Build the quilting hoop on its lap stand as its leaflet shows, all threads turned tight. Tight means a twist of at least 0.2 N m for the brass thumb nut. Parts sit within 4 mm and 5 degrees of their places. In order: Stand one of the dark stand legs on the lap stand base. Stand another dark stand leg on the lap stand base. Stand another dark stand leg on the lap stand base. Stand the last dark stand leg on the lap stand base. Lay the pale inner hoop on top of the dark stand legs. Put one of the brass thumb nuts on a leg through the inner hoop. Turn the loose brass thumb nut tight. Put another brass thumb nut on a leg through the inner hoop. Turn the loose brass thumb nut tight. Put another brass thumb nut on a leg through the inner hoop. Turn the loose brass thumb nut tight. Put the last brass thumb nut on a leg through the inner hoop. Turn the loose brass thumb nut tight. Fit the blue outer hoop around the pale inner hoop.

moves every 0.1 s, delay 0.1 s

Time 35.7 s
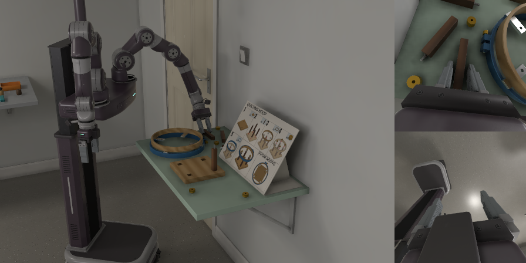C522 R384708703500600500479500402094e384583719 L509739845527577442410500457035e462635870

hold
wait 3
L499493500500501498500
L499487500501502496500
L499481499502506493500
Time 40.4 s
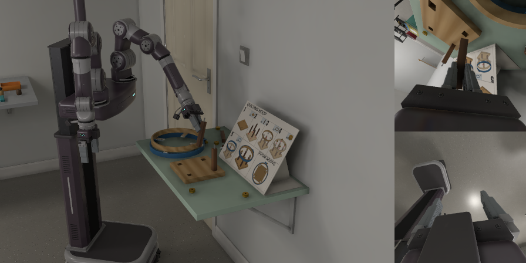C522 R384708702500600500479500402094e384583719 L500707770539562432570527566019e440617830

L501507481507515490500
L501511483506515491500
L501513485506514491500
L500513490505511492500
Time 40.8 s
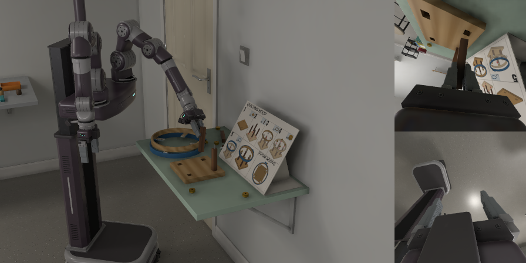C522 R384708702500600500479500402094e384583719 L501711760533564430587508548019e444624824

L499511495503508494500
L499506499501504497500
hold
L499499501
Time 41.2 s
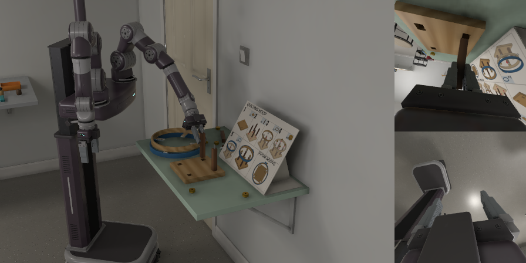C522 R384708702500600500479500402094e384583719 L501715757531564430592500539019e445627823

hold
hold
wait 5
L500498502
hold
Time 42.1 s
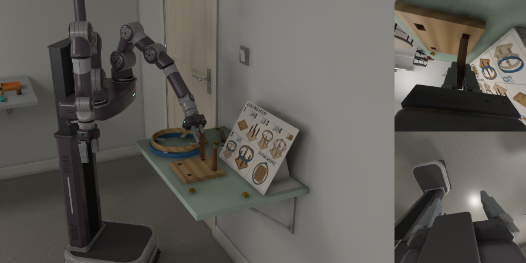C522 R384708702500600500479500402094e384583719 L501715757531564430592500540019e445627823

L500499501
hold
hold
hold
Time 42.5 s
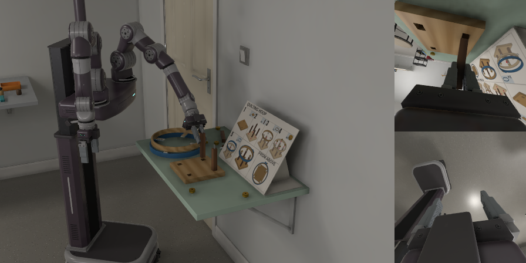C522 R384708702500600500479500402094e384583719 L501715757531564430592500540019e445627823

L500501501
L501503501
L502504501
L502504502
L501505502
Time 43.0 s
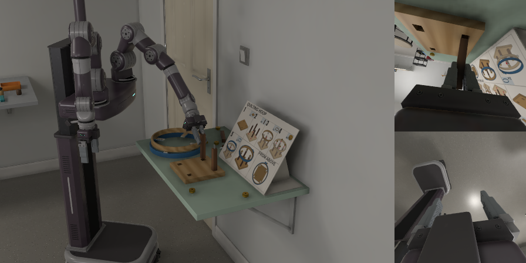C522 R384708702500600500479500402094e384583719 L502716757531564430592500540019e446628823

L500505501
L500505501
L500504501
L500505501
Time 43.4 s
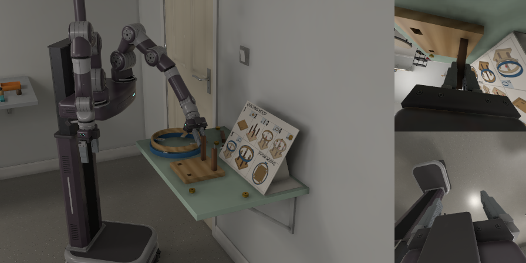C522 R384708702500600500479500402094e384583719 L502719758531564430592500540019e447630823

L499506501
L499505501
L499505501
L499505501
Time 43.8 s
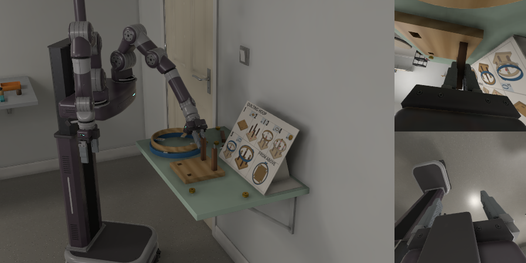C522 R384708702500600500479500402094e384583719 L502721758531564430592500540019e447632823

L499505501
L500506501
L500508501
L500509501
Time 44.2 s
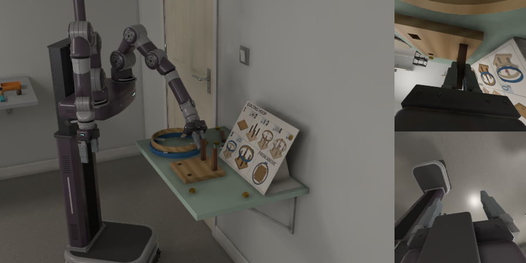C522 R384708703501600500479500402094e384583719 L502722758531563429592500540019e447634823

L499509501501500501500
hold
hold
L501500500500500500500
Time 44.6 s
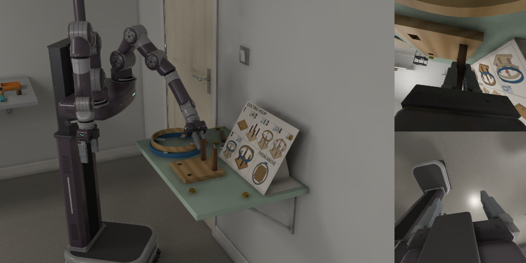C522 R384708703501600500479500402094e384583719 L502723757531562428592500539019e447635823

hold
L501500500
hold
L500499501
hold
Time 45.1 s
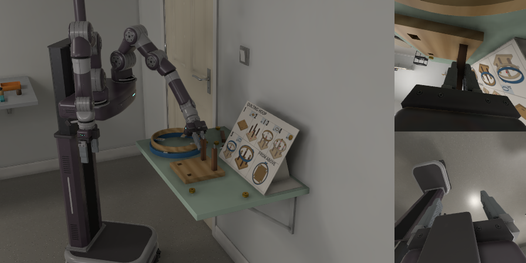C522 R384708702500600500479500402094e384583719 L502723757531562428592500539019e447635823

hold
hold
hold
L499499501500500500516
hold
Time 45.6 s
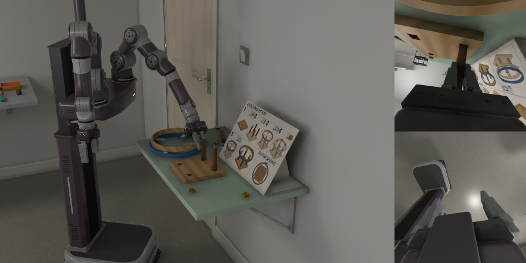C522 R384708702500600500479500402094e384583719 L502723757531562428592500539019e447635823

hold
hold
hold
hold
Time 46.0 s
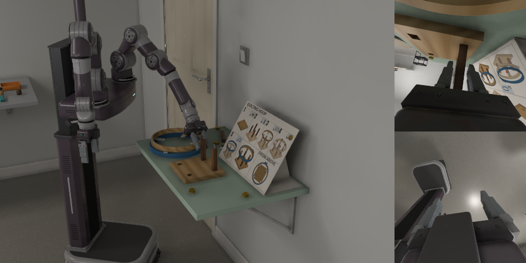C522 R384708702500600500479500402094e384583719 L502723757531563428592500539035e447634823

hold
L497498507502500501500
Re500500501 L494496513503501501500e502487502
L492491517504504500500
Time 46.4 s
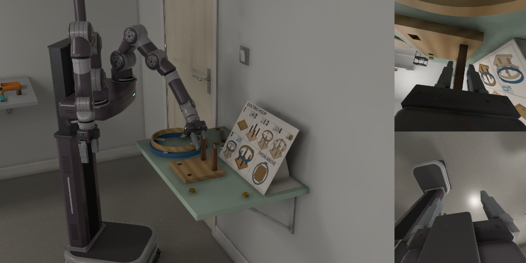C522 R384708702500600500479500402094e384583719 L502723758530564429592500539035e447634823

L492487518506507499500
L494488515510510498500
L497491513512513498500
L499494512513514498500
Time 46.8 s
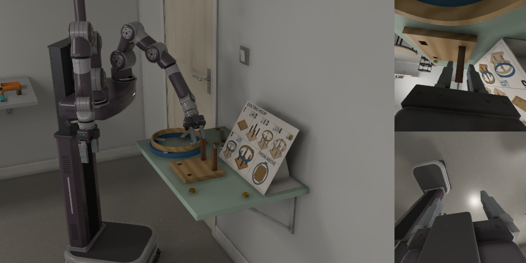C522 R384708702500600500479500402094e384583720 L499719765525569433595495531035e448625825

L500495513513514498500
L502496514513514497500
L503498515513514497500
L505499515513514496500
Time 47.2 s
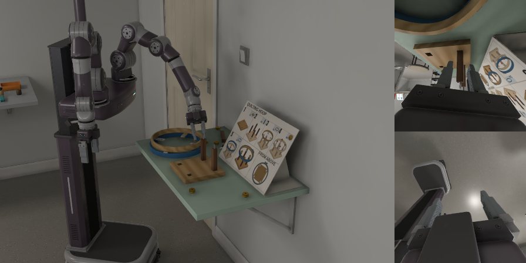C522 R384708702500600500479500402094e384583720 L499717770516580442599488510035e452617824

L506500515513514496500
L507501515513514496500
L507502514513514496500
L508502514512513495500
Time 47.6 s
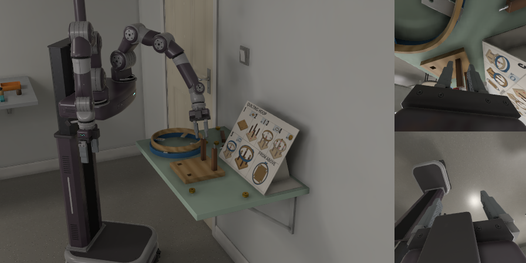C522 R384708702500600500479500402094e384583720 L502717776510589455598482487035e457613822

L509502514512513495500
L510502514512514495500
L510503514512514494500
L511503514512513493500
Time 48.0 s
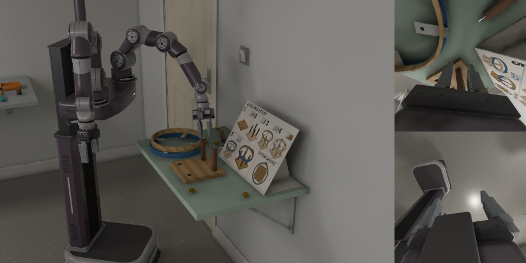C522 R384708702500600500479500402094e384583720 L506718781509595471590480462035e461613820

L511503514513513493500
L512503513513513492500
L513503513512512492500
L514503513512512492500
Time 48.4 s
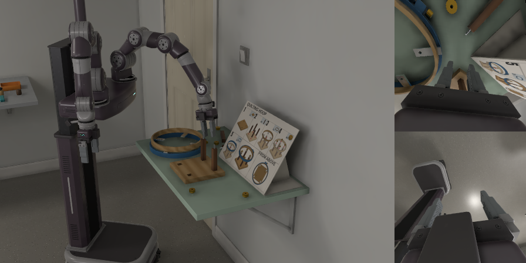C522 R384708702500600500479500402094e384583720 L511720786514598484581479445035e462613818

L515503514512511491500
L515504514512511490500
L516504513513511490500
L516503513513510489500
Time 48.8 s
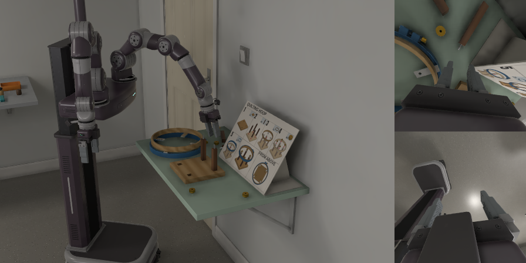C522 R384708702500600500479500402094e384583720 L517721791525597498568481429035e462616816

L517503513513509489500
L517504512513508489500
L518504512513508488500
L519503512513507488500
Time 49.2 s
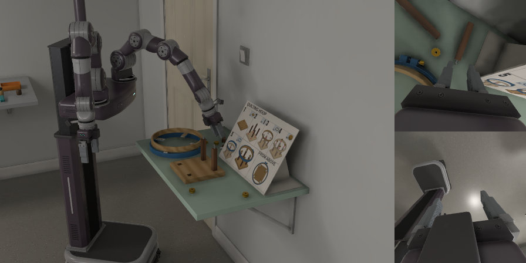C522 R384708702500600500479500402094e384583720 L526723796541590512553487416035e461624814

L518504512514507488500
L517505511514506488500
L516506510514505488500
L512505508511504491500
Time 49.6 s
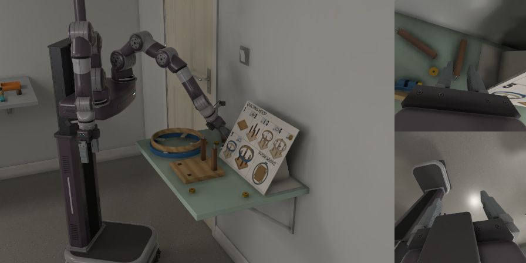C522 R384708702500600500479500402094e384583720 L533725800555580523544495410035e460631813

L508505506508503493500
hold
L500501502
hold
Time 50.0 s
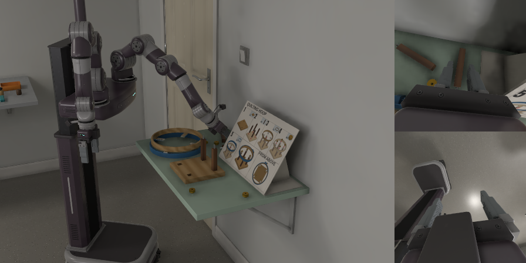C522 R385708702500600500479500402094e384583720 L537728802564571529540502408035e459638812

hold
hold
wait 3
L500507501499500499500
L501515501
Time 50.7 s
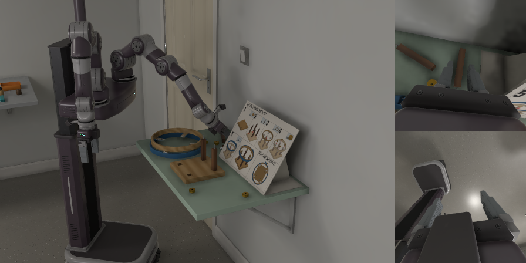C522 R384708702500600500479500402094e384583720 L537728802564571529540501408035e459639812

L500520501498500499500
L500519500
L499516501
L499512501
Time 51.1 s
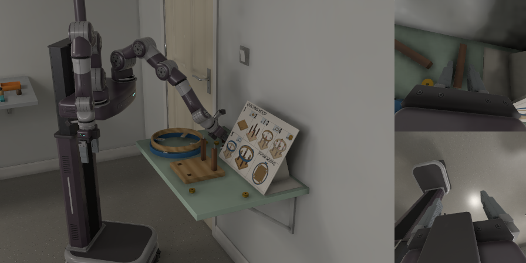C522 R384708702500600500479500402094e384583720 L537735802565571528540499409035e460646812

L499507501
L499503501
hold
hold
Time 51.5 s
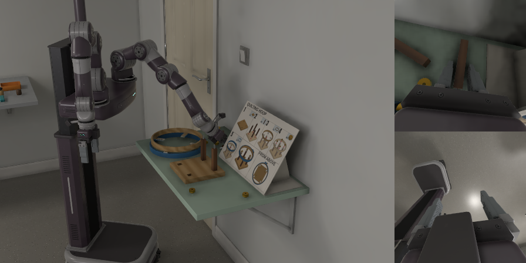C522 R384708702500600500479500402094e384583720 L537739802565571528540499408035e460649812

L500499501500500500465
hold
hold
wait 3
L499491500
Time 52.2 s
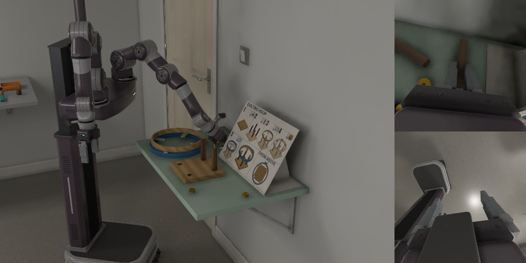C522 R384708702500600500479500402094e384583720 L538739802565571528540499408019e460649812

L498481499499500500500
L496469497495498500500
L494462495492496502500
L492461492489493503500
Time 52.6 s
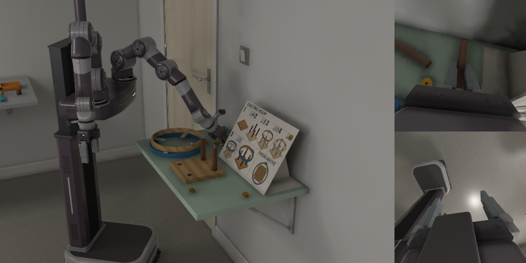C522 R385708702500600500479500402094e384583720 L537732801565571526541496409019e459642813

L491464489486492504500
L489467486484491505500
L487468484484491505500
L486469482484492505500
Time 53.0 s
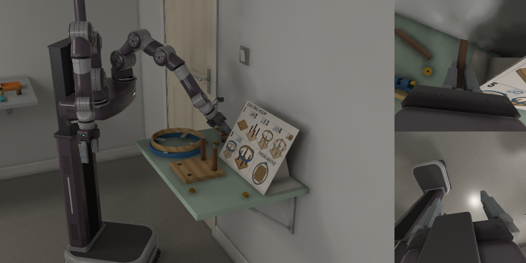C522 R384708702500600500479500402094e384583720 L532716795558580517552480417019e457622814

L484470480483492505500
L483472478483491506500
L482473477484491506500
L482475475484492506500
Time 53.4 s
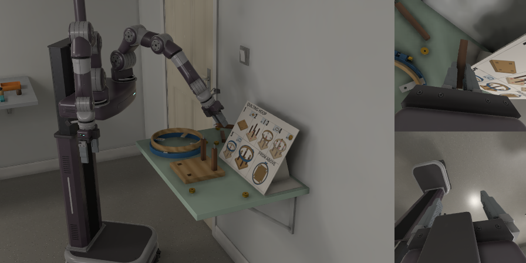C522 R384708702500600500479500402094e384583720 L527705788551586506562468428019e454612814

L481476474484492506500
L480477473484491507500
L480478472484491507500
L480480470484492507500
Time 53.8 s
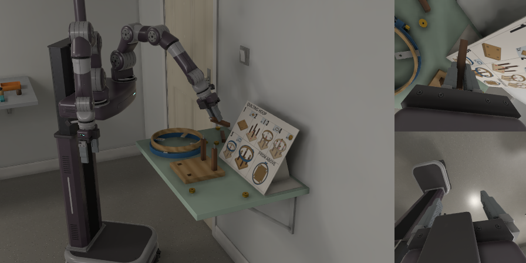C522 R384708702500600500479500402094e384583720 L519696777544590492573460445019e450602814

L479483469485492507500
L478485468485491508500
L478486468485490508500
L478489467485491508500
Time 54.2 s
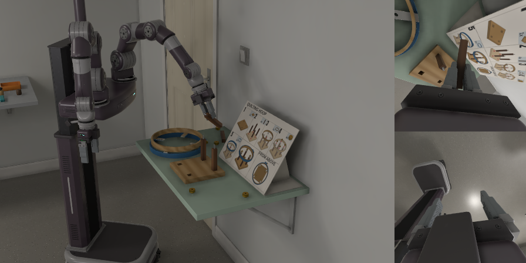C522 R384708702500600500479500402094e384583720 L511689765537590478583458463019e447597813

L478492466485491508500
L478495465485490508500
L479499464485490508500
L480503464486490508500
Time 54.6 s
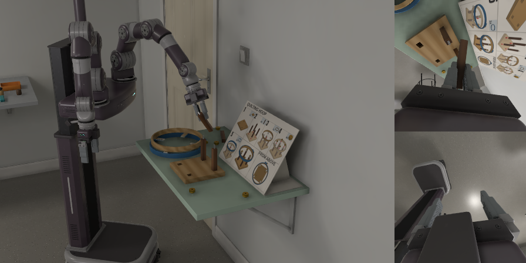C522 R384708702500600500479500402094e384583720 L502686751530588465591462484019e444596811

L480507465486489508500
L482511467486489508500
L483515468486489508500
L485520470487489508500
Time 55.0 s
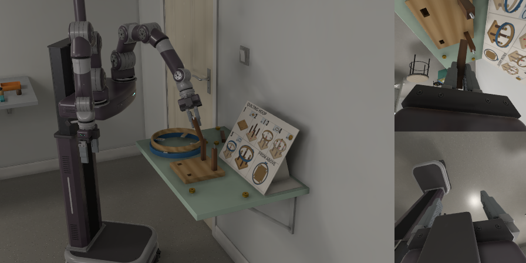C522 R384708702500600500479500402094e384583720 L494689736527584453596472505019e442600806

L487524473487489508500
L489528477487488508500
L491530480487488507500
L493533485488489507500
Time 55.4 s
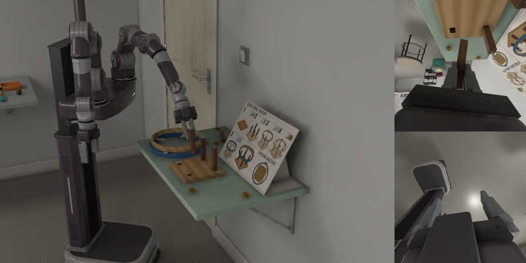C522 R384708702500600500479500402094e384583720 L489698725526578443596486525019e440612802

L495534489489490506500
L497530494492493504500
L498523498495496502500
L498512500497498501500
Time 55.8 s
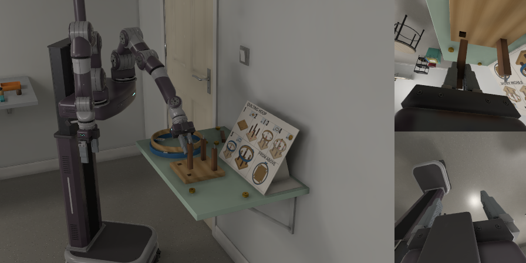C522 R384708702500600500479500402094e384583720 L487712719528572436592499539019e438631802

hold
hold
hold
L500500501
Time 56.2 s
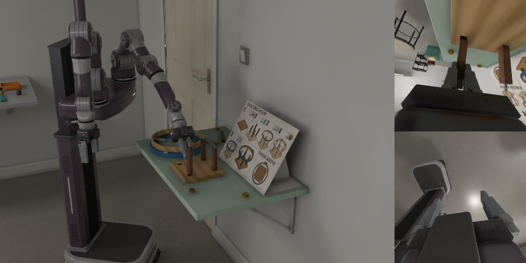C522 R384708702500600500479500402094e384583720 L486715719528570435592501540019e437636803

hold
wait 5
L499499501
L498501500
L498503500
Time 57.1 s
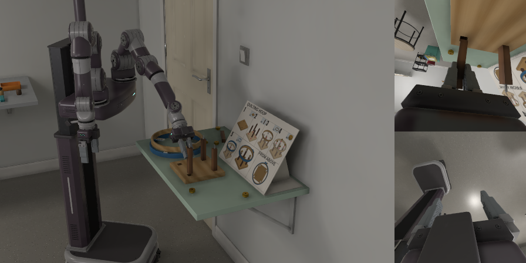C522 R384708702500600500479500402094e384583720 L486716719528570435592501540019e437636803

L499504501
L500504501
L500505501
L499505502
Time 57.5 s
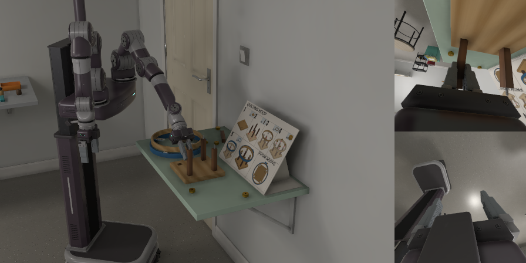C522 R384708702500600500479500402094e384583720 L486718719528570435592501540019e437639803

L499505502
L499505501
L499505501
L499504501
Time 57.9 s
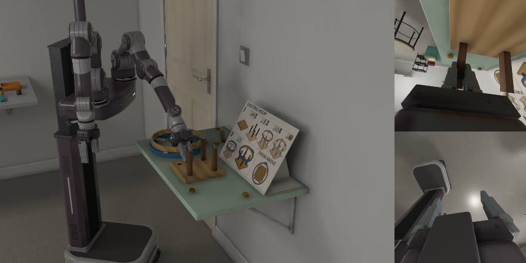C522 R384708702500600500479500402094e384583720 L486721719528570435592500540019e437641803

L499505502e501504499
L499505502e501504499
L499506502e501504498
L499507501e501504498
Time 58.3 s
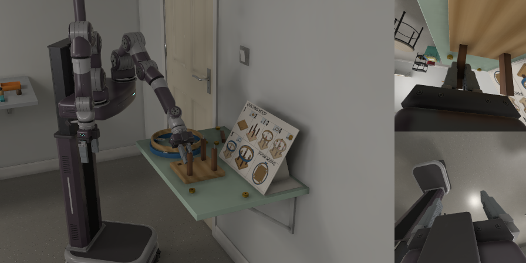C522 R384708703501600500479500402094e384583720 L486722719529570434592500540019e437642803

Le501504498
L499507502
hold
hold
L501500501500500500500
